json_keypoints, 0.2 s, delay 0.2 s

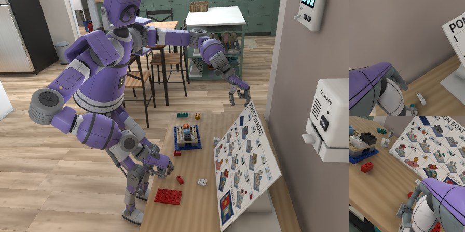R 405 -336 26, 0 0 -100, 92 38 0, 7, tips 18 31 106, 18 62 108, 6 44 63, -10 42 56. L 628 82 169, 3 -19 -98, -99 -16 0, 26, tips 15 -18 124, 15 -75 125, 7 -43 74, -10 -40 66. Base. Camera 789 -979 761, -37 77 -52, 92 39 -7
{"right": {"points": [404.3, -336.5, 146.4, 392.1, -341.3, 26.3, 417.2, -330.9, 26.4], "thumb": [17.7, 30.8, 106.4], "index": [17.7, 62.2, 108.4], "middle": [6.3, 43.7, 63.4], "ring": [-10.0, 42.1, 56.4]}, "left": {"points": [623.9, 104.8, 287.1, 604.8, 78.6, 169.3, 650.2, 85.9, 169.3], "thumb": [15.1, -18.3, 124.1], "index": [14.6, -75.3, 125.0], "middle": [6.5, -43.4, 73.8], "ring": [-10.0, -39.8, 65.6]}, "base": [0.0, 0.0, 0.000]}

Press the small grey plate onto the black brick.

{"right": {"points": [412.2, -289.4, 176.1, 401.8, -290.0, 56.2, 420.2, -282.3, 56.2], "thumb": [18.0, 33.9, 104.6], "index": [18.8, 56.4, 105.9], "middle": [6.3, 44.4, 62.8], "ring": [-10.0, 42.8, 55.8]}, "left": {"points": [623.9, 104.8, 287.1, 604.9, 78.7, 169.3, 650.1, 86.0, 169.3], "thumb": [15.2, -18.4, 124.2], "index": [14.6, -75.7, 124.9], "middle": [6.5, -43.4, 73.9], "ring": [-10.5, -40.0, 65.2]}, "base": [0.0, 0.1, 0.000]}
